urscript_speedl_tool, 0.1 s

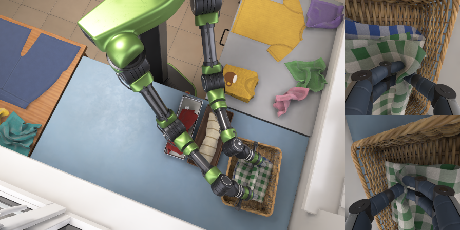R 397 1181 -127, 51 85 -14, -80 53 29, 0, tips 0 -6 142, 12 8 145, -12 8 145. L 450 1181 16, 47 84 -26, 79 -53 -29, 0, tips 0 6 142, 12 -6 144, -12 -7 144. Base. Camera 1268, 1 97 23, 100 -1 0

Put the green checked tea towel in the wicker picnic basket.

speedl(in_tool([0.002, -0.008, 0.022, 0.00, 0.00, 0.00]), a=5) # right
rq_move(255) # right
set_thumb([0.000, 0.000, 0.000]) # right
set_index([0.000, 0.000, 0.000]) # right
set_middle([0.000, 0.000, 0.000]) # right
speedl(in_tool([0.009, 0.002, 0.027, 0.00, 0.00, 0.00]), a=5) # left
rq_move(255) # left
set_thumb([0.000, 0.000, 0.000]) # left
set_index([0.000, 0.000, 0.000]) # left
set_middle([0.000, 0.000, 0.000]) # left
set_base([0.000, 0.000, 0.00])
